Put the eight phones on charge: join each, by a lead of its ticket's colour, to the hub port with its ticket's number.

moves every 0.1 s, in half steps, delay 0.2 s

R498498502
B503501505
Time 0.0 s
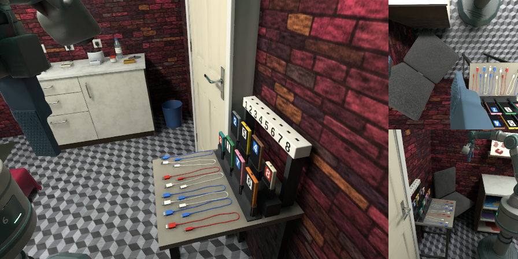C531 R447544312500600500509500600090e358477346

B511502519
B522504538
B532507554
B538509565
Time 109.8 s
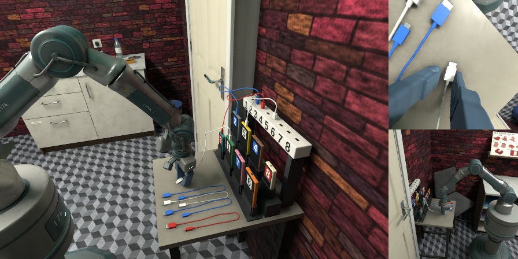C531 R477656415489598517447479582023e418525390

R499502502500500500478
hold
hold
R498502499
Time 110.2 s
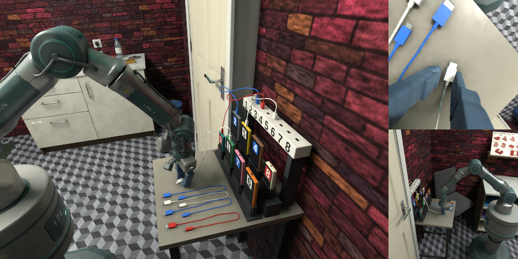C531 R477656415489598517447480582023e418525390

hold
hold
hold
hold
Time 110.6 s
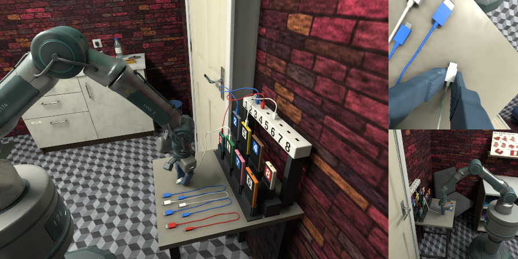C531 R477656415489598517446479582014e418526390

R507476500498502499500
R518450503495496496500
R527438510492466487500
R529446514490432480500
R525454516488410480500
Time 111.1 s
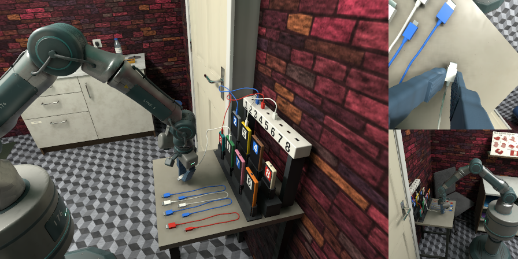C531 R480650415490598515444482581014e417524390

R526448517488410478500
R533424521489436462500
R543396526495466443500
R548374531507484427500
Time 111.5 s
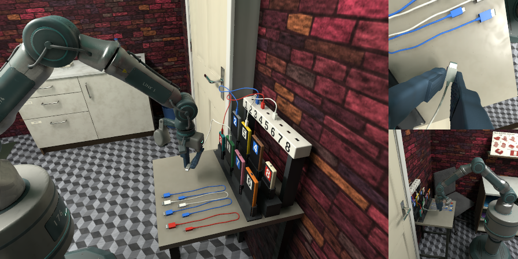C531 R486641418500600505407498537014e413520394

R548370532519488423500
R545372530525490423500
R544374529526492425500
R545372533529492424500
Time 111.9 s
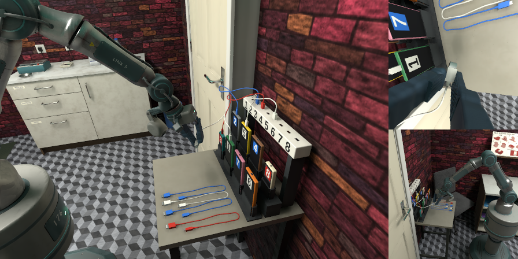C531 R496614425552584515416547527014e392500392

R551370538533494422500
R563388550548502431500
R581412561566508447500
R595448565581514480500
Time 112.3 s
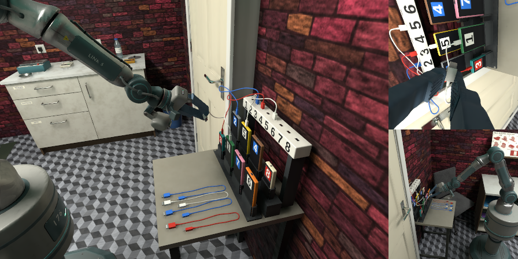C531 R505592432582549530443574536014e385496389

R600476562589520509500
R599492557590522531500
R599498555588522536500
R602500553573518531500
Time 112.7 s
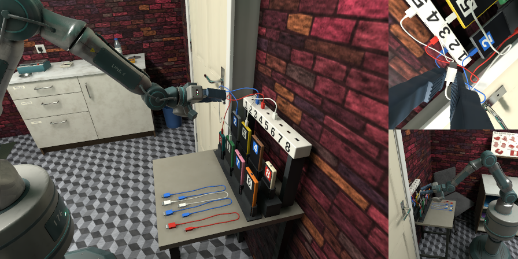C531 R523582444590522539456547576014e396504394

R605502552550512521500
R592504539526506511500
R571506524
R540504508504502502500
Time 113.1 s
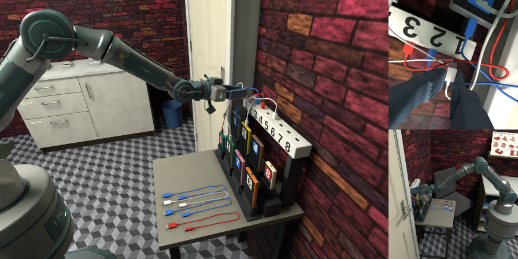C531 R544582455590522539460501592014e408517400

R516502502
hold
hold
R501500498501496503500
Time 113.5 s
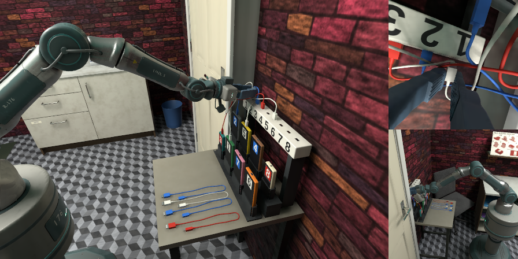C531 R551583457590522538461499592014e414525402

R501502498501492503500
R500504496501494503500
hold
R498500499
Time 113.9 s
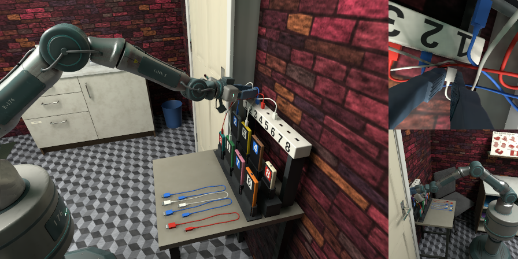C531 R552584457588523541458498591014e414525402

hold
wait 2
R498474499
R496450498
R498432499
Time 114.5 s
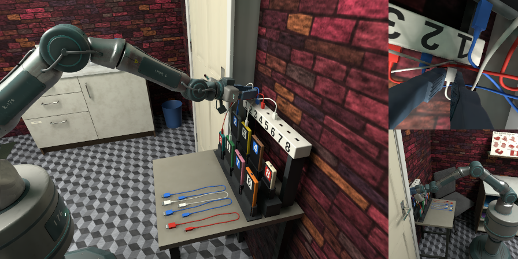C531 R552584457588523541458497591014e415525401

R500438500
R502462501
R500482500
hold
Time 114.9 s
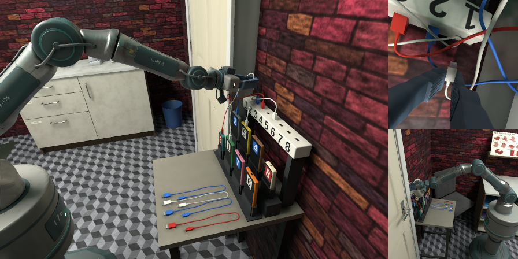C531 R552573457588523541458497591014e412521400

R498496499
hold
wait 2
R484514496499498497500
R473534493
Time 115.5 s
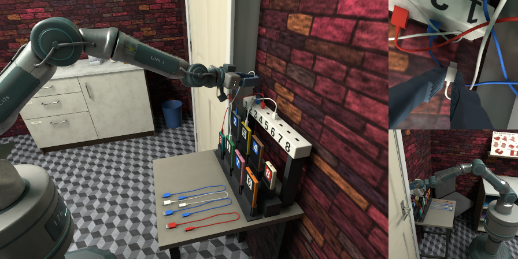C531 R552573457588523541458497591014e412521400

R474548494499498497500
R486546496
R498540499
R503528499
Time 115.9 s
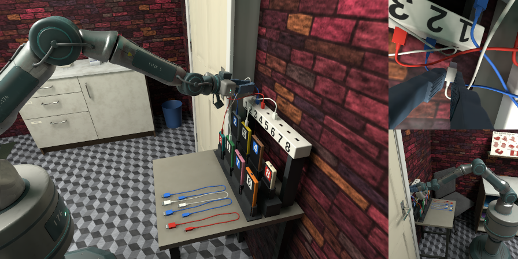C531 R548579457588522542457499590014e411520400

R508510501
R511502500
R514498502
R516496503
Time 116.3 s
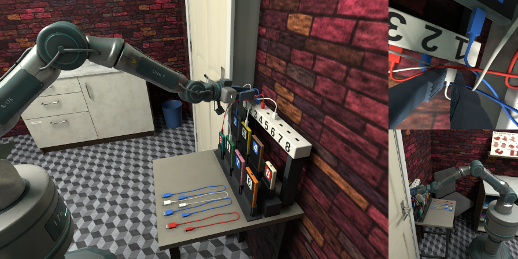C531 R550585457588522542457499590014e414524401

R512496503
R506496501
R496496498
R491496496
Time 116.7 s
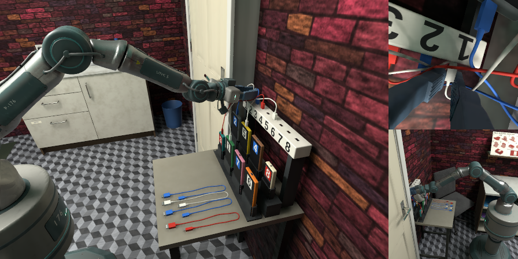C531 R553585458588522542457499590014e416526401

hold
hold
hold
R500498500501500498500
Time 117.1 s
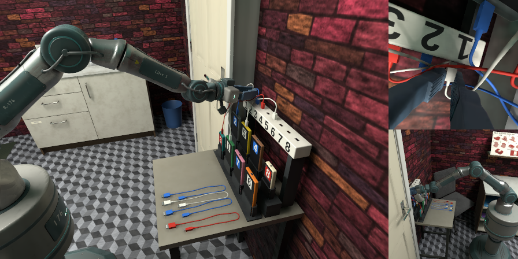C531 R552585457588522542457499590014e415526401

R502498501
hold
hold
R498500499
R499502497
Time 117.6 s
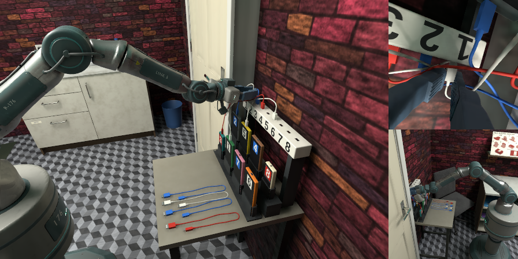C531 R552585458588521543457499590014e416526401

R499506497
R499512497
R498516499
R498522499
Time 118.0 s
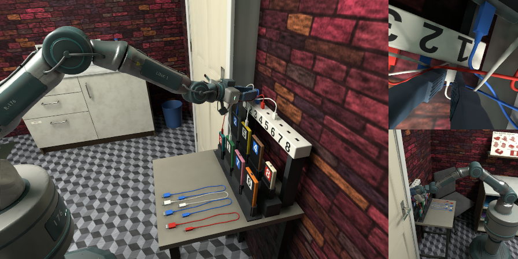C531 R552586457588521543457499590014e416527401

R498528499
R498532499499500502500
R498528499
hold
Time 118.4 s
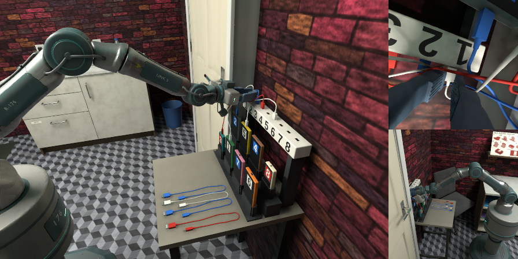C531 R552587457588520543457499590014e417528402

R498516499
R498506499
R498500499
R498494499
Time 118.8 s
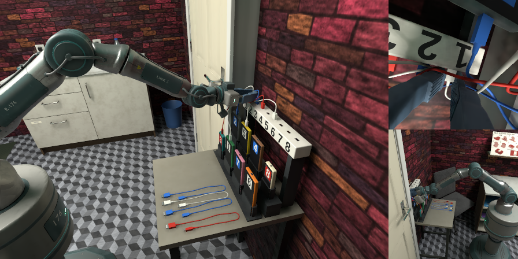C531 R552587457588520543457499590014e417528402

R498492499
hold
hold
R498496499
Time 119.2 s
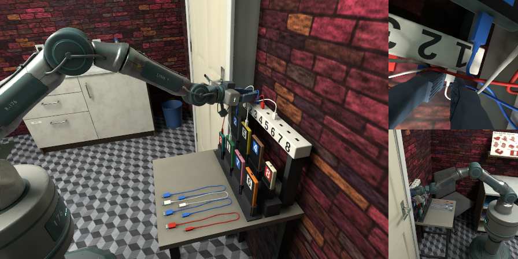C531 R552587457588522542457499590014e416527402

R498500499501500498510
R498502499501500498506
R498502499500500500500
hold
R494500495
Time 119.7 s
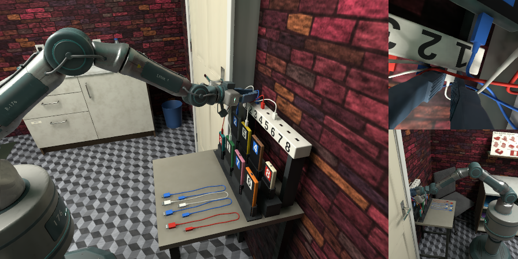C531 R552588458588521543457499590020e416528402

R470496484
R441492471
R405484453
R382480440
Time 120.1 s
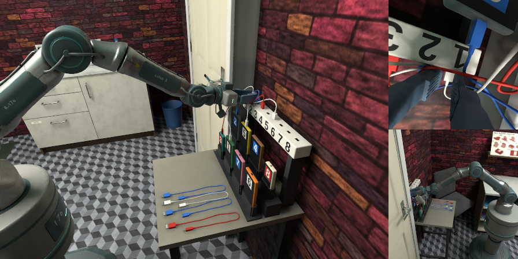C531 R547588455588521542457499590020e413523400

R376488425
R384506413495500502516
R405536398465500509500
R425558391433500517500
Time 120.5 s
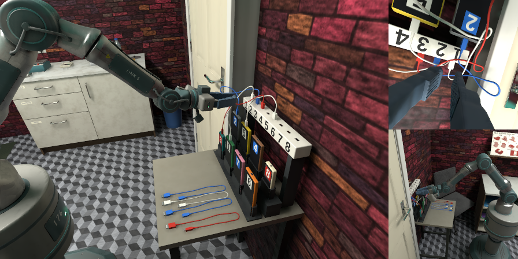C531 R527586444588521542457499590020e403510395

R439574383410494525500
R444580381407486531500
R449576387417480535500
R451570396428476536500
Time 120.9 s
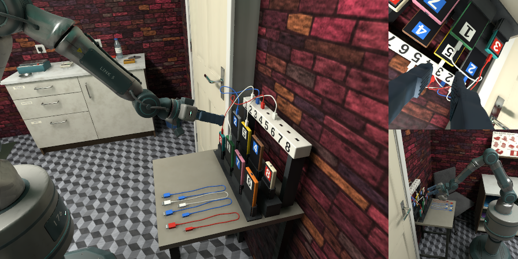C531 R512598422583547528453534581036e393501388

R453568397435472540500
R450570390438466545500
R447574384442460550500
R443576380448452555500
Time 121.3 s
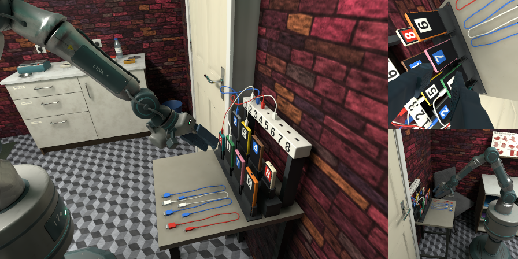C531 R501615399561579509427552544036e393499382

R439580376457446558500
R438580376470444564500
R439580383482446562500
R445584395493458553500
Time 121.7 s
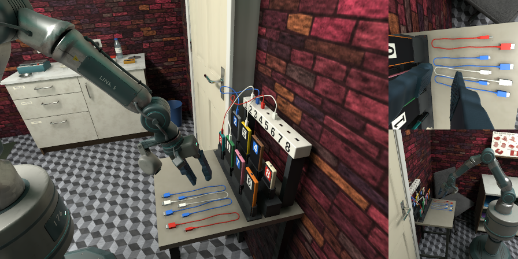C531 R490631375525597498403525500036e402506374

R455586415501472538500
R471578448
R486558477501496506500
R495530497
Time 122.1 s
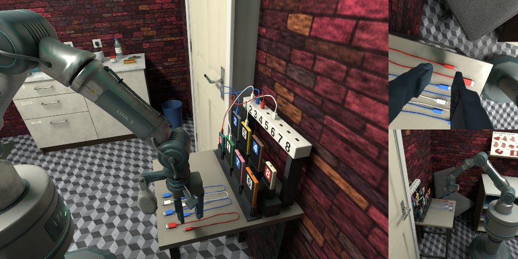C531 R482648357498600500402498478036e413518365

hold
hold
hold
hold
hold
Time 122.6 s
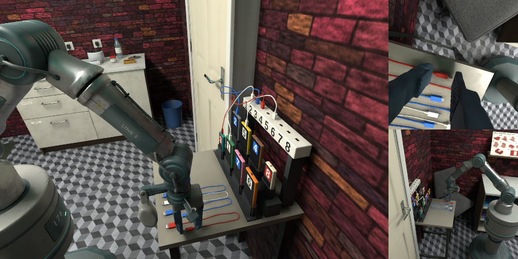C531 R481652357497600500402497478036e415520364

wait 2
R494506507
R492514510
R493520511498498500500
R497516505
R498512502
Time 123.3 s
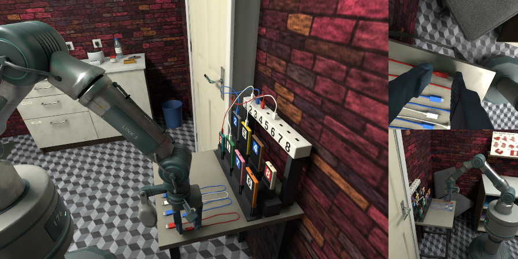C531 R480654358498600499402497478036e416520365

R498508500
hold
R498504500500500500491
hold
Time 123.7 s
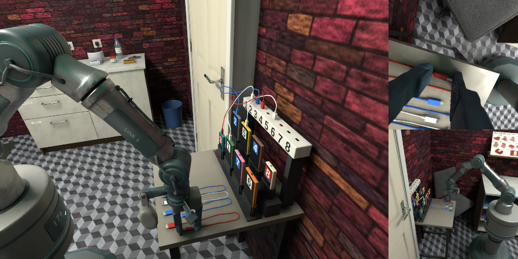C531 R480656358498600499403498477036e417522365

hold
hold
R498500501500502500500
R497482505500510500500
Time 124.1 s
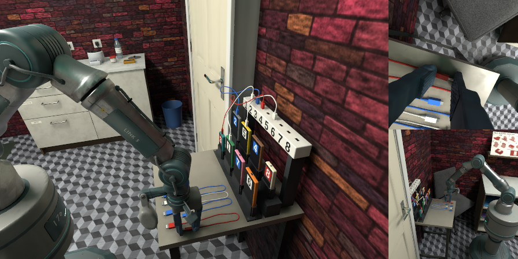C531 R480656358498600499403498477030e417522365

R495464513500520500497
R491464541498528500500
R485482566498532500500
R485498577500532500500
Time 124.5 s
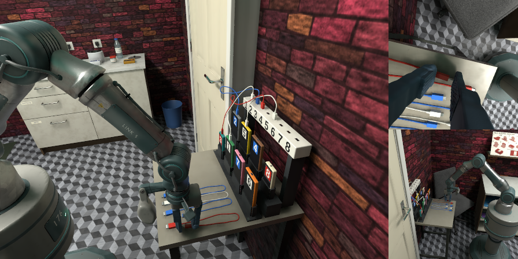C531 R480652361498600500401498489030e414519367

R486504565500528500500
R492510534500516500500
R496516508
R500512494
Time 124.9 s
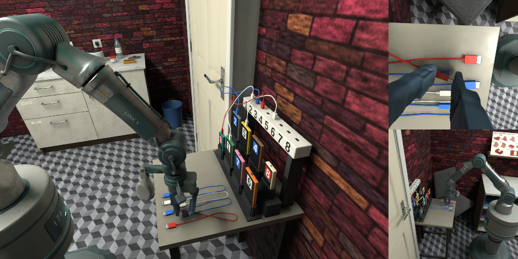C531 R478652373498600499400498507030e414518373

R500504496502500500505
hold
hold
hold
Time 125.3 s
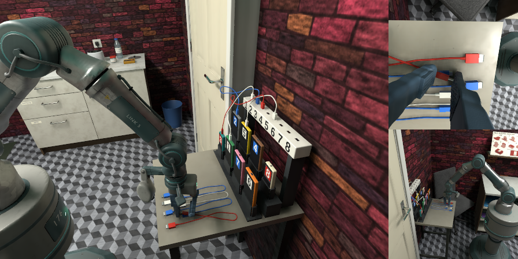C531 R478654373498600500400498508034e415519373

R498496502500502500500
R502482502500510502500
R506470504502524502500
R511474505504550504500
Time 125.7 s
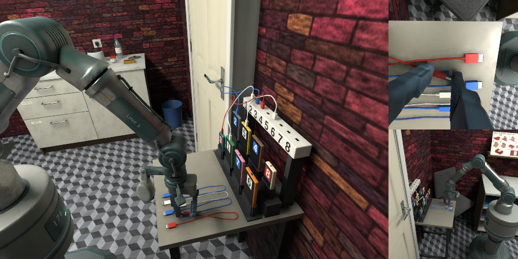C531 R478654373498600500400498509035e415519373

R513488504505576505500
R514498505506588507500
R516498507507590508500
R515496505507590508500
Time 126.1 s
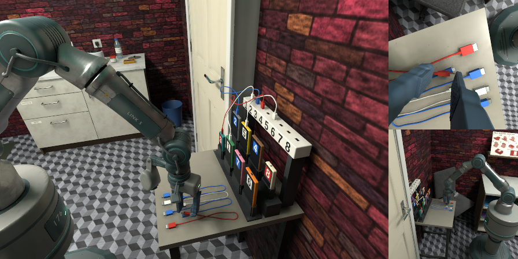C531 R481651374495600505415493553035e415520372

R515496506506588508489
R512498505506576505500
R509498504505560503500
R505498503502534501500
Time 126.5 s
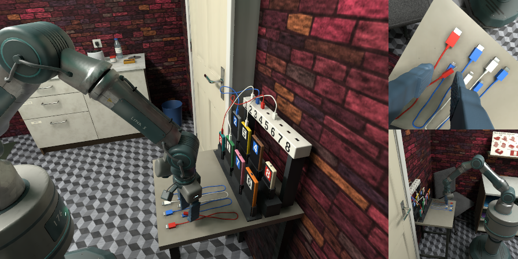C531 R484650375495599513460486590034e417522370

R501496503
hold
hold
R498498499500500500500
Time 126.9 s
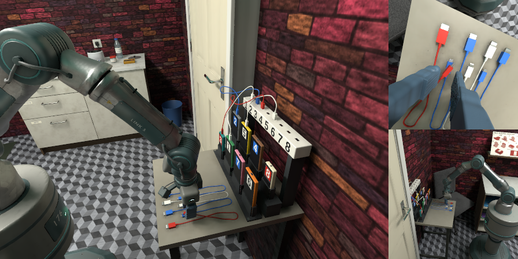C531 R485650375496599514474485595024e417522369

hold
hold
hold
R500506500500500500503
R501516498
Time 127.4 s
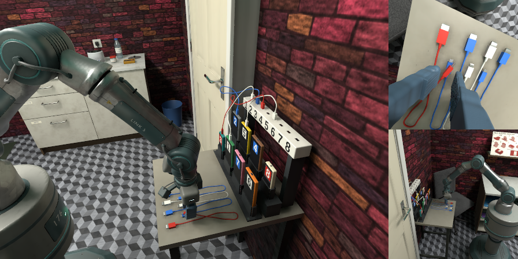C531 R485651375496599514474485595024e417522369

R501522498
R498522499
R497518501
R497514501
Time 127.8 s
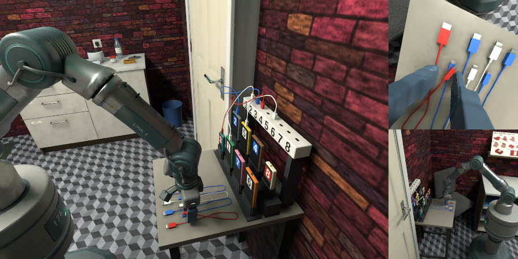C531 R485654375496599514474485595027e418524369

hold
R497508503502500501500
R497508503502500501474
hold
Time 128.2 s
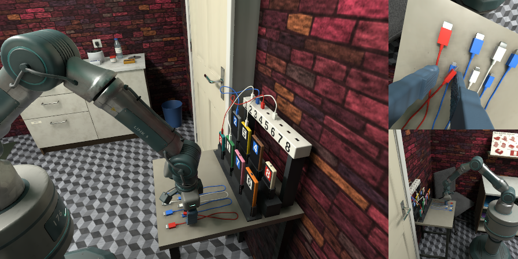C531 R485656375497599514474486596026e419525369

hold
hold
hold
hold
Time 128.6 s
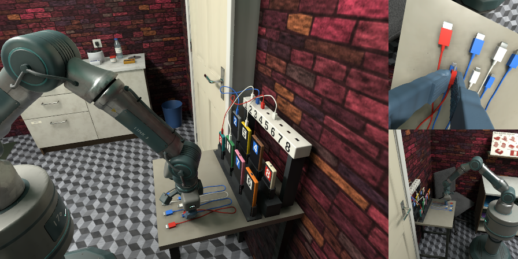C531 R485656375496599514474485595007e420525369

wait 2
R510476495498496499500
R521452486496486499500
R530442478494456494500
R530454477491422488500
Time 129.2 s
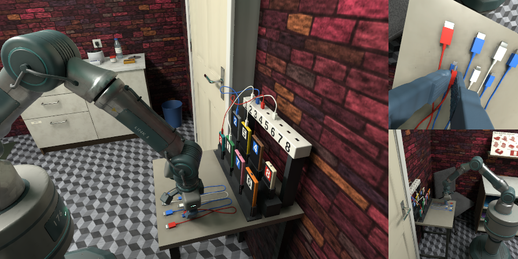C531 R487654374496599514472486595006e420525369

R530464478491402487500
R529466481490398486500
R531456482482408484500
R535442483474422472500
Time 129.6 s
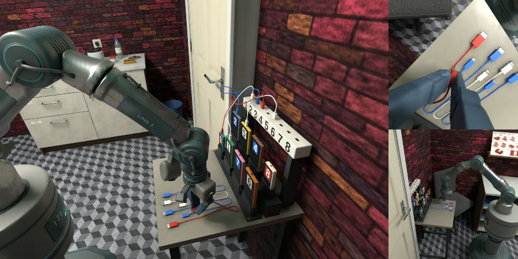C531 R493645369498600507427494568006e418523369

R536428491470448446500
R535418500477470421500
R530408512494480406500
R530406521510480406500
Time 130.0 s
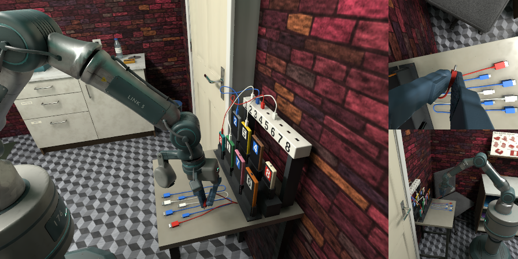C531 R500634366524597493407525526006e412515371

R531406522526478410500
R531408520536478411500
R534416528555474419500
R540424527572472430500
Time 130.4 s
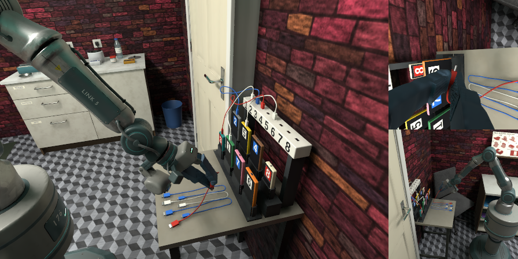C531 R507616369577564506436575519006e397502370

R542440524581468447500
R538456519578466462500
R538472514566474482500
R542486510554488502500
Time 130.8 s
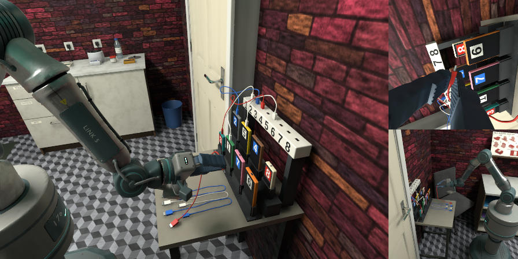C531 R515602375590515541465581547006e405510360

R546492513550498519500
R548496513549500527500
R546498511552500531500
R547500508553500532500
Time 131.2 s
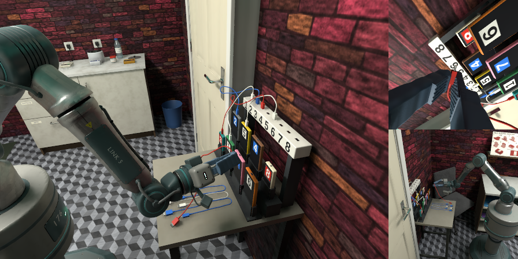C531 R525600377586500551457552573006e416522356

R545500510550502530500
R544498511544502525500
R543498513536502522500
R546498512528500516500
